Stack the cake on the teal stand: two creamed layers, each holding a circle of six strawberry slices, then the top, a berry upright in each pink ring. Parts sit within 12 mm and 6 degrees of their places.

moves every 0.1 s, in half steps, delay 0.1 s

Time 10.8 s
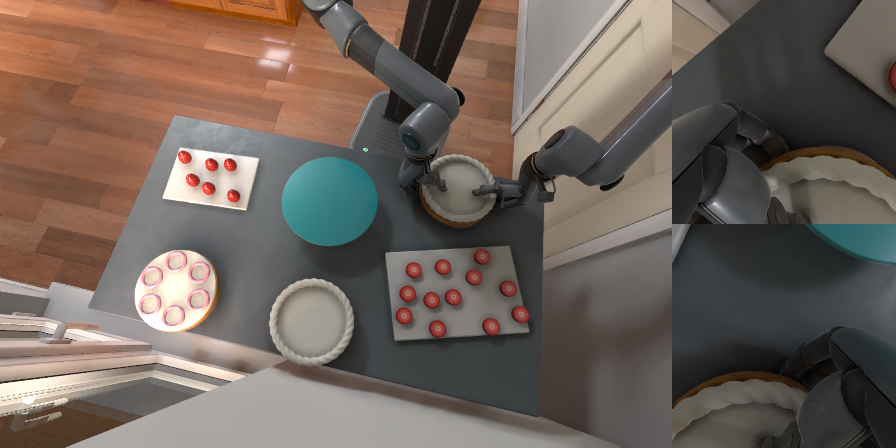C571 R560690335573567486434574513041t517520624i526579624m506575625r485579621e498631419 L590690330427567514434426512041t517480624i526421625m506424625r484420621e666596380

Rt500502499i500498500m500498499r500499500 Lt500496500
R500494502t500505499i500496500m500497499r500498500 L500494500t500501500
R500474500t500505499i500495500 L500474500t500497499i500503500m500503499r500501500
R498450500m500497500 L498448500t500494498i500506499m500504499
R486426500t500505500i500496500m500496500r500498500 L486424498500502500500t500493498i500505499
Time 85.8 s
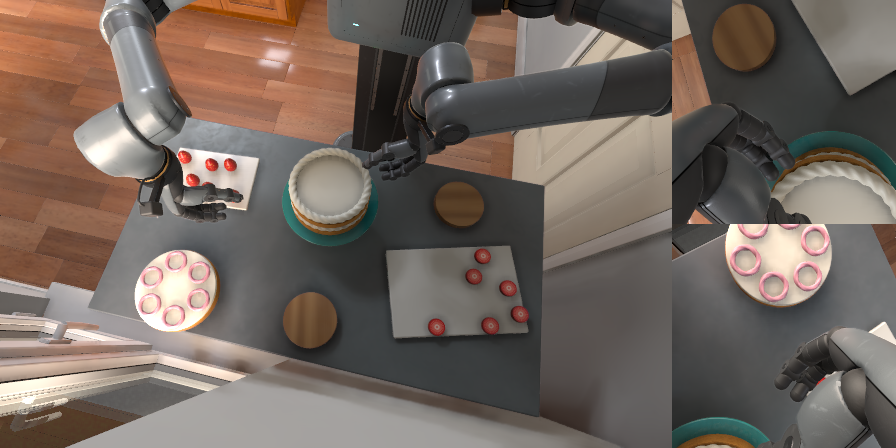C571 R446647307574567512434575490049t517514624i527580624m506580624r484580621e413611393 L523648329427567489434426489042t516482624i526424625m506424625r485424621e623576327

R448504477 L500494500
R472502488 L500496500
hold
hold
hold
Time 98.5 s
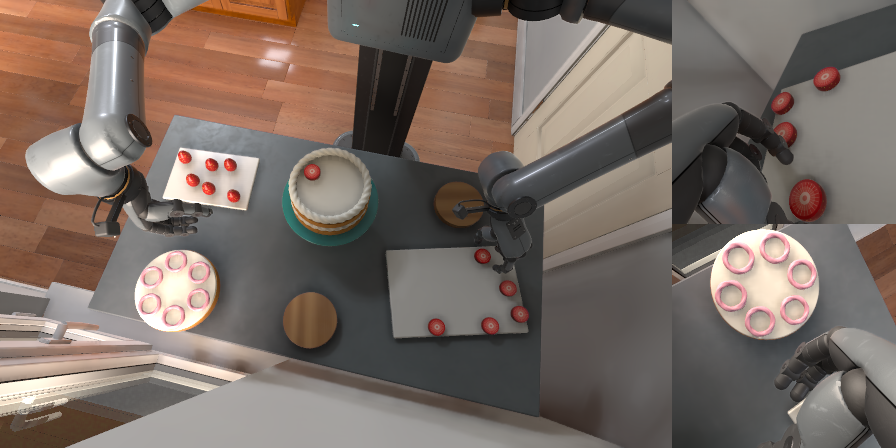C571 R437648302573567511434574490049t517514624i527580624m506580624r484580621e414611391 L588689295500600500443500582032t516487623i526421625m506456575r487460567e637583337

L500522500t500496500i499505500
L500512502t500497500
L500504502t500497500i499504500
Lt500496500i499504500
L500500500
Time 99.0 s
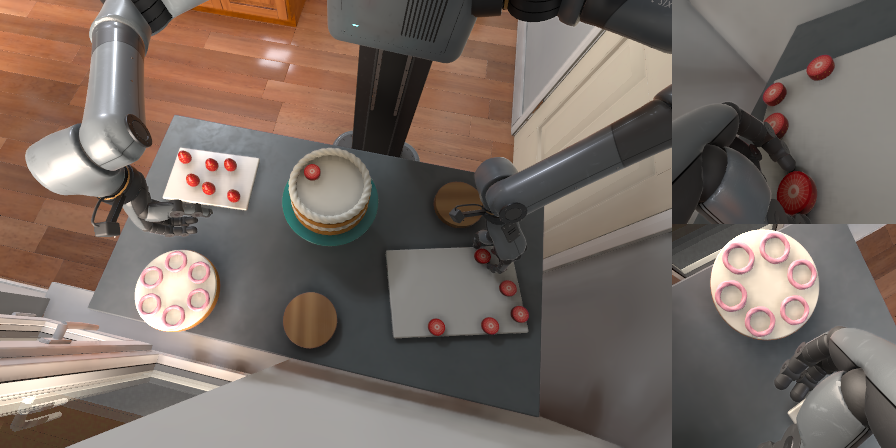C571 R437648302573567511434574490049t517514624i527580624m506580624r484580621e414611391 L588693295500600500443500582023t517482623i526428625m506456575r487460567e636584335

Lt500496500i499504500
Lt500496500i499504500
L500496500t501500500i500501500
L500476500t501496499i500504499m500500498r500500498
L494450501t501495499i500505498m500500497r500500497
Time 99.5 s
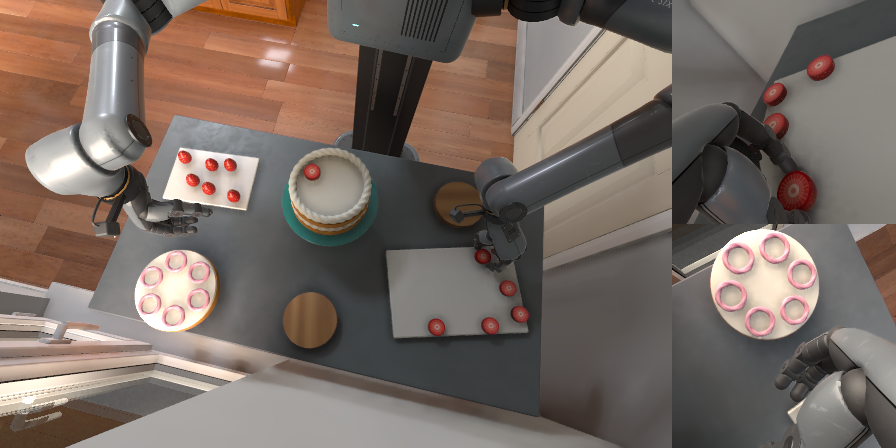C571 R437648302574567511434574490049t517514624i527580624m506580624r484580621e414611391 L588692295500600500443500582019t517479624i526430625m506456575r487460567e637583336

L469434510500502500500t500493499i499507499
L444428518m500500497r500500497e485472494
L422436521500502498500m500500497r500500497
L410450524500502498500t501494499m500500497
L405460527500502500500t502493499i500507498m500500497r500500497
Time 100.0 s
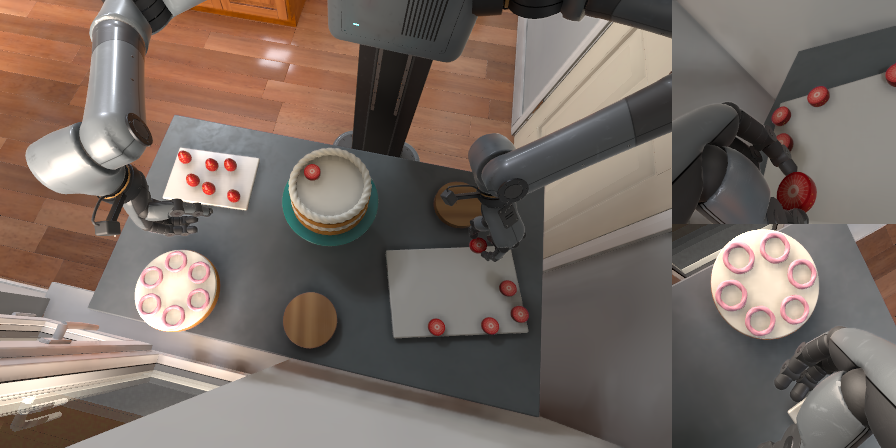C571 R437647302573567511434574489049t517514624i527580624m506580624r484580621e414610391 L575675299500600500444501583017t516478623i525432625m506456570r487460562e632577333

L405462527500502502500
L405460527500504502500m500500497r500499498
L405460529
L403464529502502500500e410488462
L401466528t501493499m500499499r500499499
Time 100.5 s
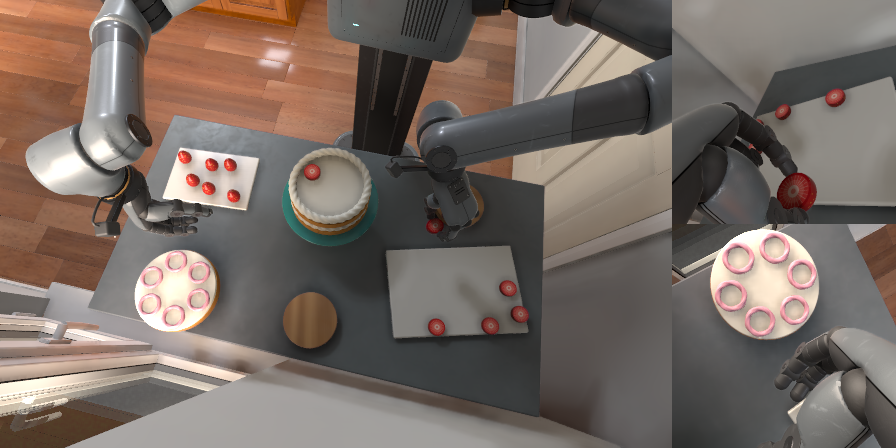C571 R437648302573567511434574490049t517514624i527580624m506580624r484580621e414610391 L551665306500600499446500584016t516477623i525434624m506456566r487459559e616576323

L399468528500502500500
L401470528
L401474530500504502500
L401476530
L401478530500502500500
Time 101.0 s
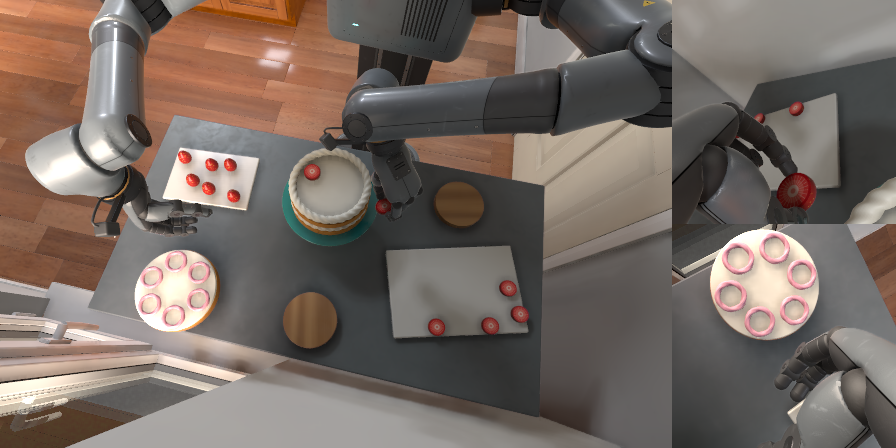C571 R437648302573567511434574490049t517514624i527580624m506580624r484580621e414610391 L524656314500600500448500585015t516476623i525434624m506455565r487458558e590575316

L399480528500502500500
L397482528e405498517
L401490530500504502500e403488529
L415516526e413498530
L434544519
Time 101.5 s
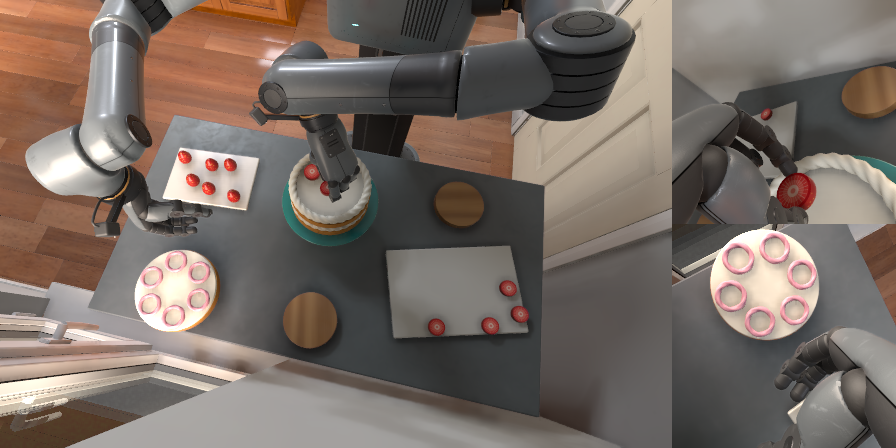C571 R437648302573567511434574490049t517514624i527580624m506580624r484580621e414610391 L494652323501600500450500587015t516476623i525434624m506455565r487458558e558575321

L465554511
L492550501
L502530498500502502500
hold
L502500502
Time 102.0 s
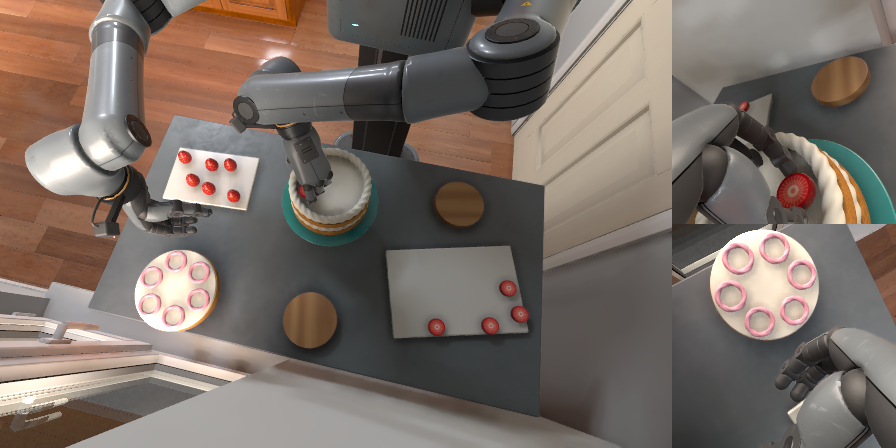C571 R437648302574567511434574490049t517514624i527580624m506580624r484580621e414610391 L487663325500600500451500587015t516476623i525434624m506455565r487458558e552580323

hold
Lt501496499i500504499
L502506498t500499500i500501500
L506510497t500501500i500499500
Lt500501500i500499500
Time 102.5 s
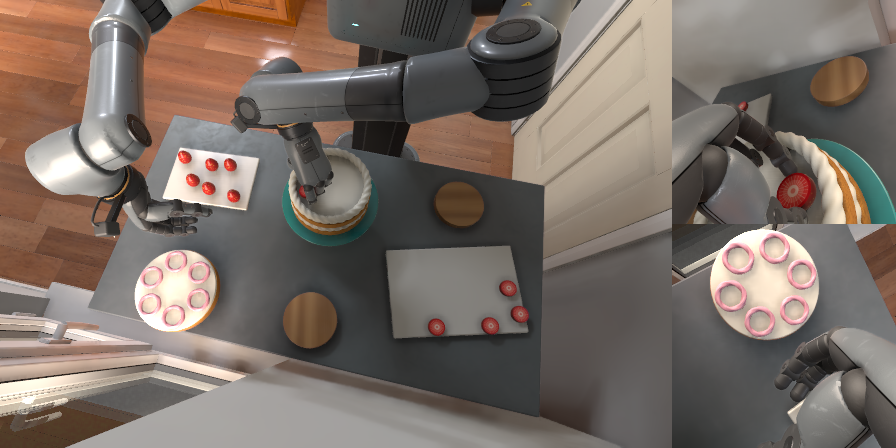C571 R437648302574567511434574490049t517514624i527580624m506580624r484580621e414610391 L488664325500600500451500587016t516477623i525433625m506455565r487458558e552581322

Lt500502500i500498500
L500500500t500502500i500497500
L500496500t501506500i501493500m500500502r500500501
L500486500t501511500i502486500m500501505r500501504
L500472500t501509500i501488500m500500506r500501505
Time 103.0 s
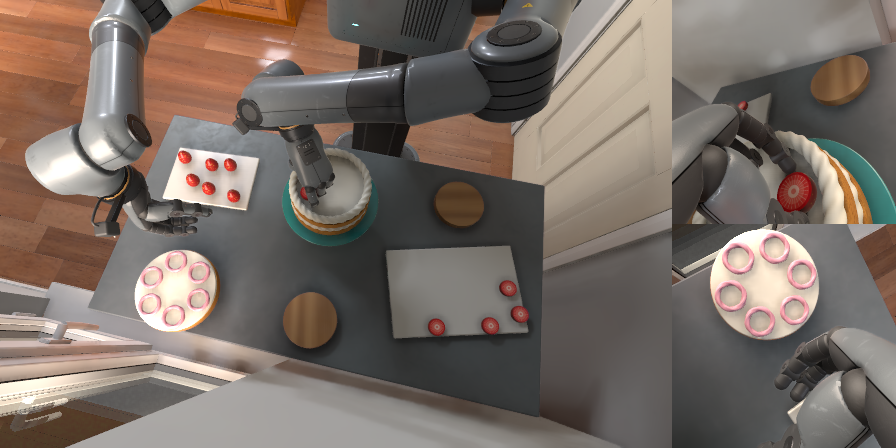C571 R437648302574567511434574490049t517514624i527580624m506580624r484580621e414610391 L488663324500600500451500587026t517483623i526425625m506456567r487458559e553580322

L502452500500496500500i501493500m500500506r500501505
L507438495500492500500m500500505r500501505
L528444472500488500500
L551462447500484498500
L566490434500484500500
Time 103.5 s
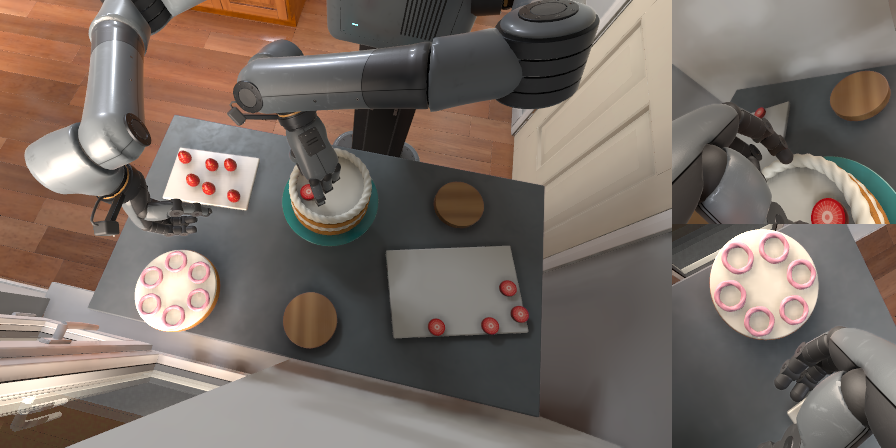C571 R436648302574567511434574489049t517514624i527580624m506580624r484580621e414610391 L494650319500600500444500583035t517489623i527418625m506456574r487460566e561573321

L571516430500484500500
L573526427500484500500
L571528430500484498500
L571530432500484498500
L571532432500484500500
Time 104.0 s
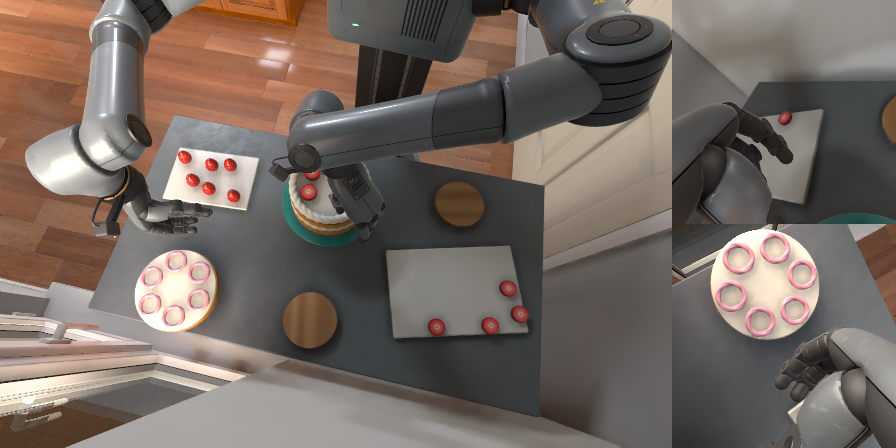C571 R437648302574567511434574490049t517514624i527580624m506580624r484580621e414610391 L513656299500600500432500573035t517489623i527418625m506456574r487460566e578576316

L569532432498484500500
L569536432498484500500
L568538434500484500500
L568540434500484498500
L568542434500484500500
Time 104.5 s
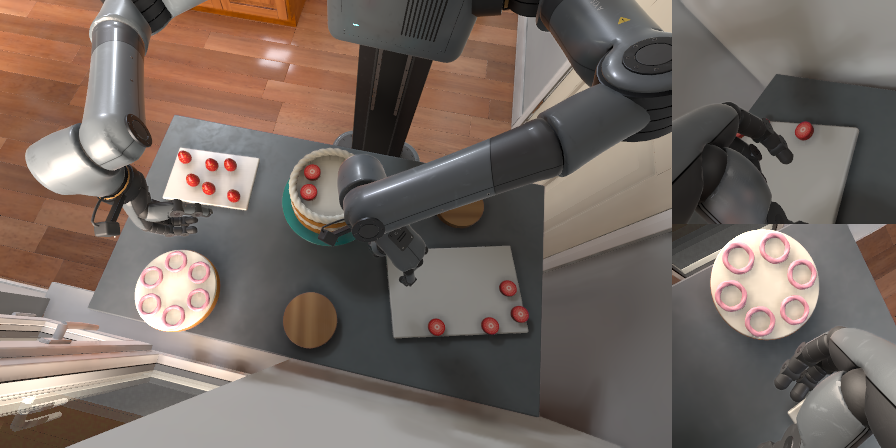C571 R437648302574567511434574490049t517514624i527580624m506580624r484580621e414610391 L532666281500600500421500562035t517489623i527418625m506456574r487460566e590581315

L568544434500484500500
L568544434498484500500
L566546434498484500500
L564546437500484500500
L560546439500486500500
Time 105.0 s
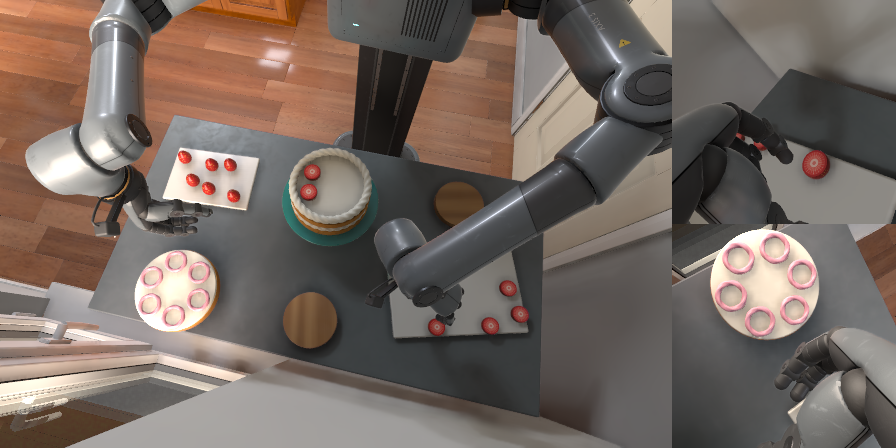C571 R437648302573567511434574490049t517514624i527580624m506580624r484580621e414610391 L550679262500600501413500549035t517489623i527418625m506456574r487460566e595589314

L546546455498488500500
L532542471498492498500
L514526486498496498500
hold
hold
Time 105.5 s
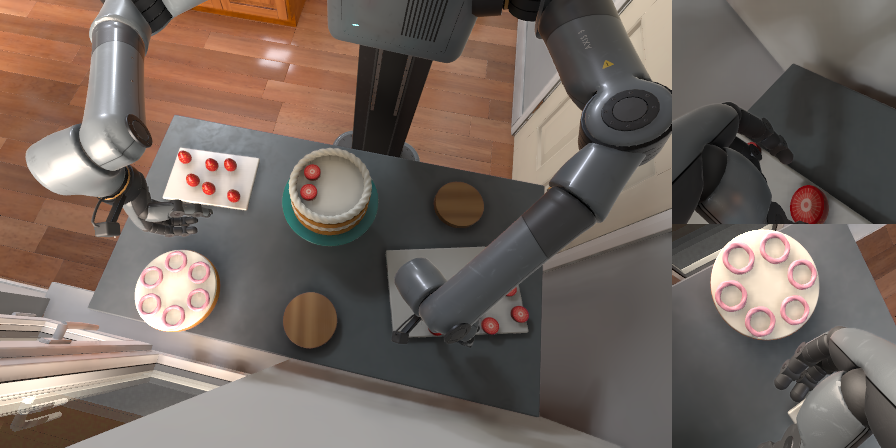C571 R437648302573567511434574490049t517514624i527580624m506580624r484580621e414610391 L557687255501600500410501543035t517489623i527418625m506456574r487460566e595595313

hold
hold
hold
L497512505t500494500i500505500
L495522509500500502500
L497526508i500505500
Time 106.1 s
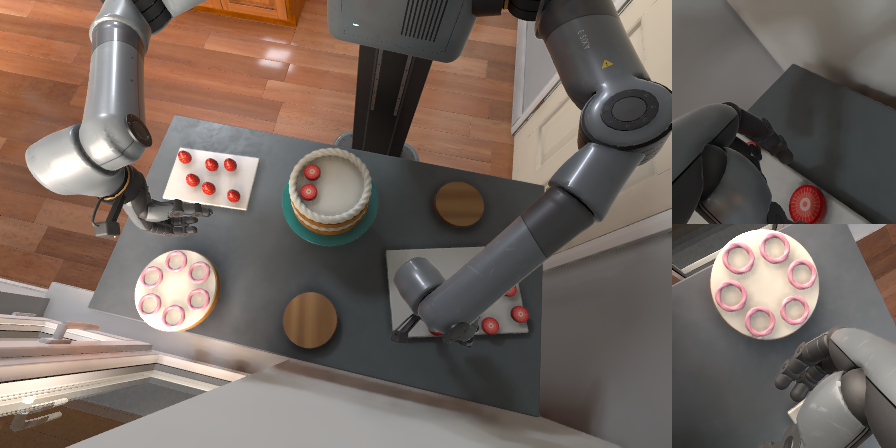C571 R437648302573567511434574490049t517514624i527580624m506580624r484580621e414610391 L557689256500600500410501543032t517487623i527420625m506456574r487460566e594596313

L499522504t500497500i500505500
L500514500t500497500
Lt500497500i500504500
Lt500497500i500504500
Lt500496500i500504500
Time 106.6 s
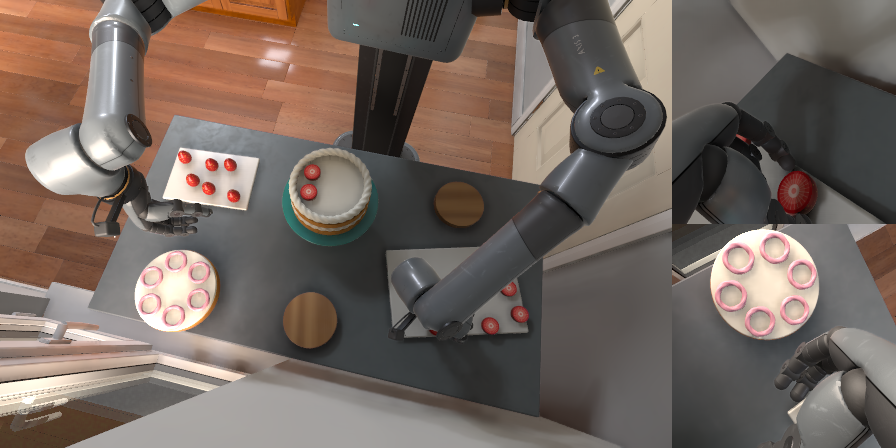C571 R437648302574567511434574490049t517514624i527580624m506580624r484580621e414610391 L556693256500600500410500543024t517482623i526427625m506456574r487460566e594598313

Lt500496500i500504500
Lt500496500i500504500
Lt500499500i500501500
Lt500497499i500503499
L500496500t500494499i499506499m500500497r500500497
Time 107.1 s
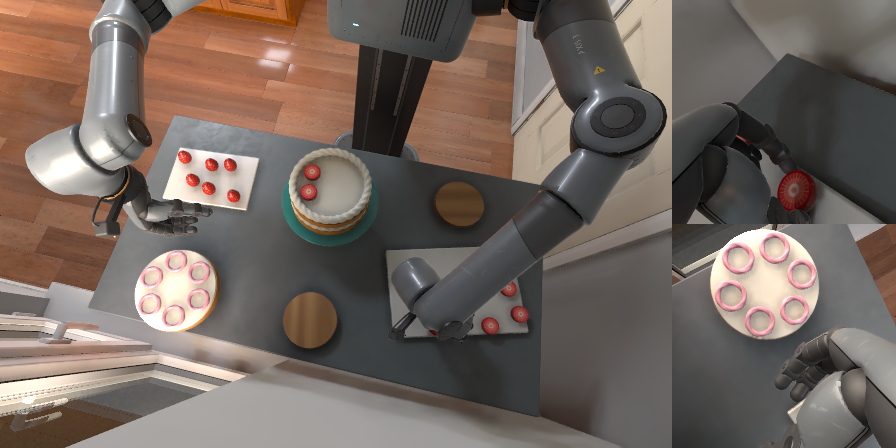C571 R437648302574567511434574490049t517514624i527580624m506580624r484580621e414610391 L556693256500600500410500543019t517479623i526430625m506456574r487460566e594598313

L500476500
L500448500500498500500m500500497r500500497
L497420505500496500500t501496500i500504499m500500497r500500497
L492404513502494500500t502497500i500503499m500500497
L480406531502494500500m500500497r500499498
